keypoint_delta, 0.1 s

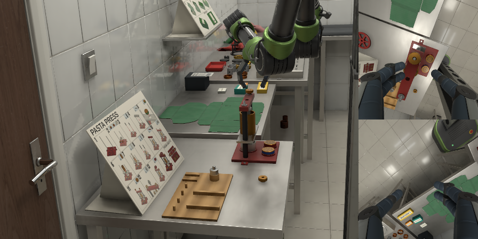R 550 411 2166, 0 100 0, -72 0 -70, 64, tips 0 -41 145, 12 40 147, -12 40 147. L 242 488 1809, -7 100 0, 100 7 -1, 53, tips 0 35 145, 12 -35 146, -12 -34 146. Base. Camera 1522, -2 32 95, 100 7 0

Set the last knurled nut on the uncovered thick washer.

R501500500502500502496499496t500500500i500501500m500501500 L545520441468508502462484496t500500500i500500500m500500500 B500500500
